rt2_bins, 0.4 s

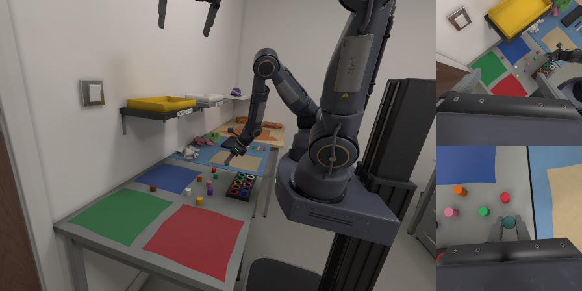R 430 -189 80, 50 0 -87, 0 -100 0, 24. L 476 245 606, 40 -40 -82, -70 -71 0, 110. Base. Camera 200 780 480, 27 -91 -31, -95 -31 8

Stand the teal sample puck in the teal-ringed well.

0 75 129 122 128 128 128 212 128 128 128 128 128 128 0 128 128 128
